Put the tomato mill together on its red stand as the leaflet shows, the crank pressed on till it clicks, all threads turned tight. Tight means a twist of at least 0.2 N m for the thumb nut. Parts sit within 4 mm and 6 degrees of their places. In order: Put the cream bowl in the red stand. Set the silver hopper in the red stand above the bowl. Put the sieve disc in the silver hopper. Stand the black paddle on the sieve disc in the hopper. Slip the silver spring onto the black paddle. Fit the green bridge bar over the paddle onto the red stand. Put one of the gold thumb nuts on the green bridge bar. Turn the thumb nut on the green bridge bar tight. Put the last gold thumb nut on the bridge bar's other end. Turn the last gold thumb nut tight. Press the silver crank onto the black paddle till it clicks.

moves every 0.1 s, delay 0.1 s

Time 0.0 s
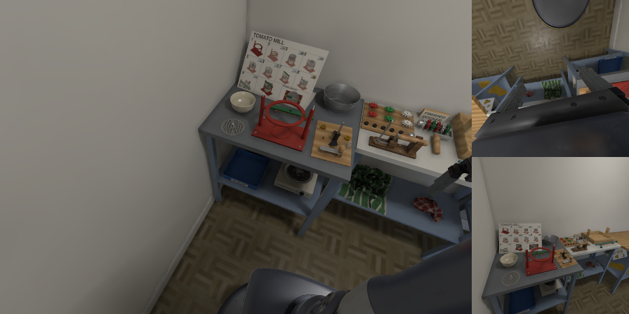C552 R628613311500600500406500533110e564528264 E519552

hold
B502502500
B509506500
B518512500
B528519500
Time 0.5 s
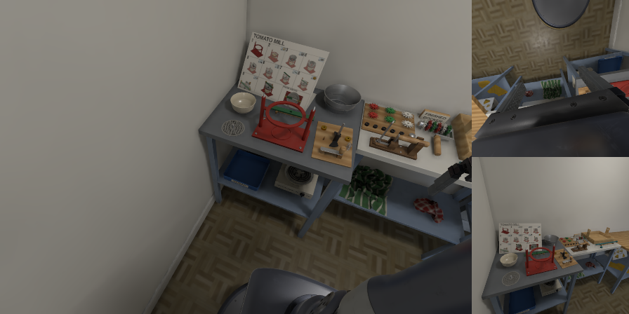C552 R628613311500600500406500533110e563528265 E519552

B535524500
R499500502 B542528500
B548532500
B551535500
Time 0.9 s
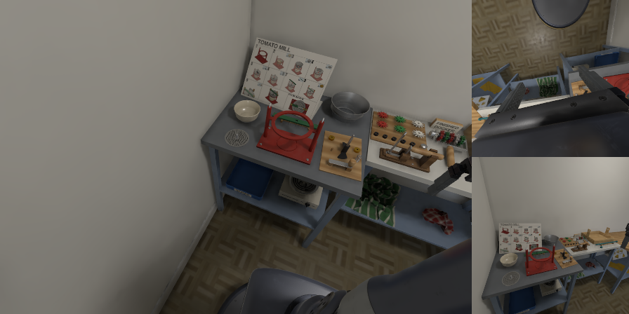C552 R628613311500600500406500533110e564528264 E519552

B553537500
B555538500
B555537500
B552535501
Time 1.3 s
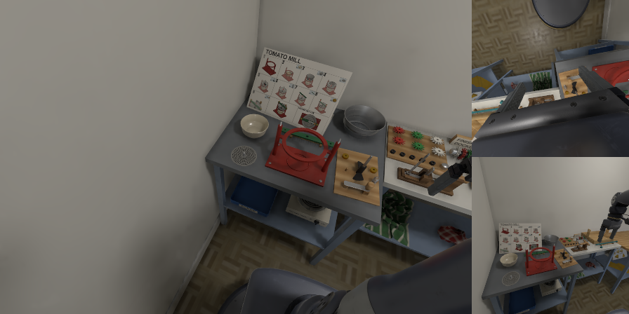C552 R628613311500600500406500533110e564528263 E519552

B549534501
B544530500
B537525500
B530520500
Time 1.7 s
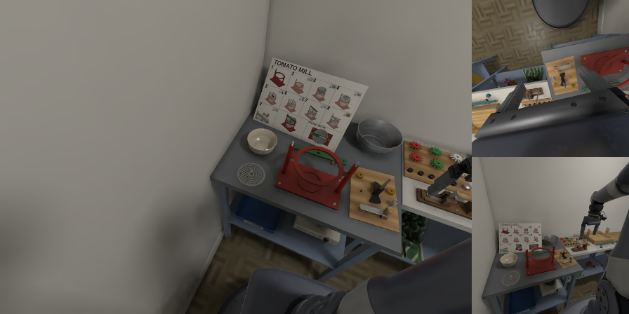C552 R628613311500600500406500533110e564528263 E519552

B522515500
B513509500
hold
hold
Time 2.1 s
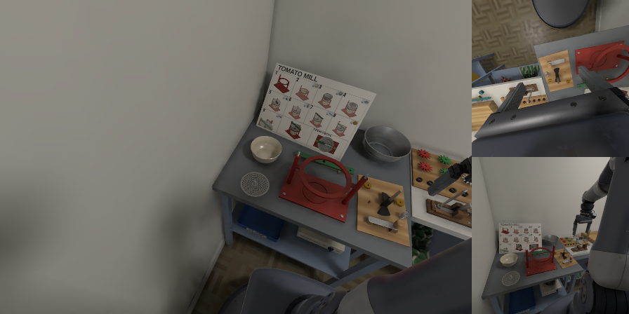C552 R628613311500600500406500533110e564527263 E519552

hold
hold
hold
hold
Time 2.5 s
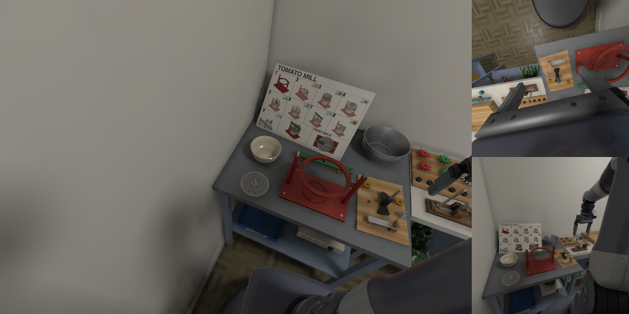C552 R628613311500600500406500533110e564528264 E519552

hold
E488500
E461499
E429498
E405497
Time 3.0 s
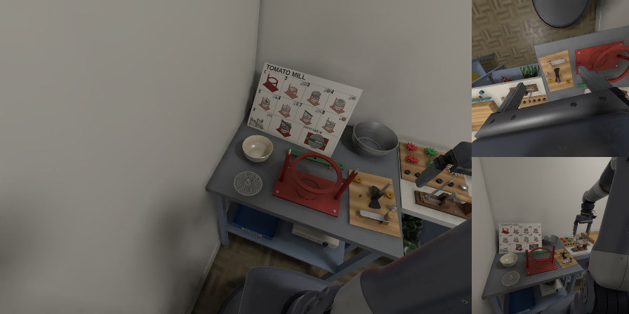C552 R617613327500600500402500521110e559528272 E511552

E399497
E415498
E446499
hold
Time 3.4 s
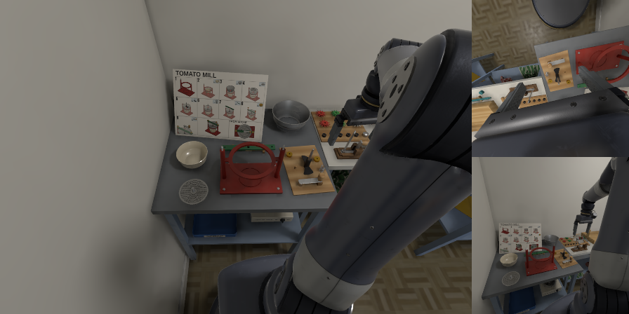C551 R575613363500600500401500483110e542528291 E490551

hold
hold
hold
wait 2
R493502501500500500462
